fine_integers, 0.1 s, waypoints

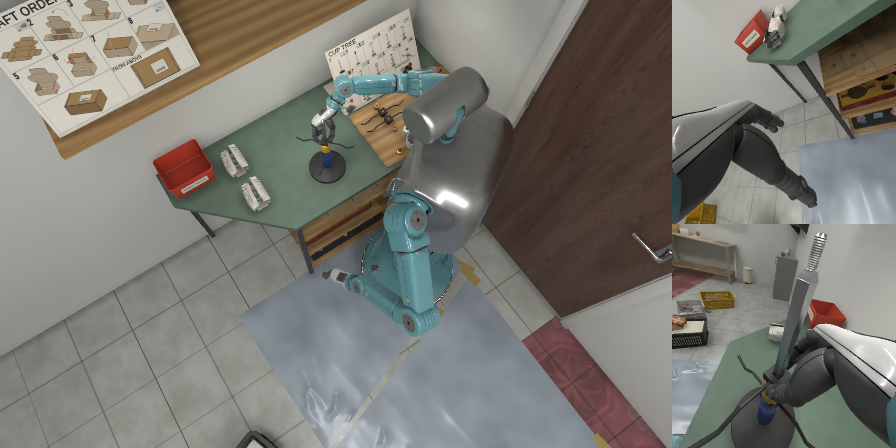R 475 -70 995, -30 37 -88, 77 64 0, 18, tips 15 24 124, 15 68 125, 7 45 63. L 189 360 800, 0 0 -100, -100 0 0, 96, tips 15 12 123, 21 -106 124, 4 -106 125. Base. Camera -52 740 2586, 19 -31 -93, -89 -46 -3
47537,-6999,99485,-11382,-24252,-2880,1785,1509,2375,12412,1476,6810,12511,667,4510,6250,18895,35977,80037,22217,-22203,-29,9600,1517,1196,12310,2121,-10567,12424,409,-10620,12529,0,0,0

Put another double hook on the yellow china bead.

47537,-7006,99526,-11337,-24247,-2808,371,1607,2386,12410,1476,6685,12501,671,4432,6301,18891,35967,80063,22217,-22203,-27,9600,1515,1193,12311,2122,-10561,12426,409,-10614,12531,-72,29,-2
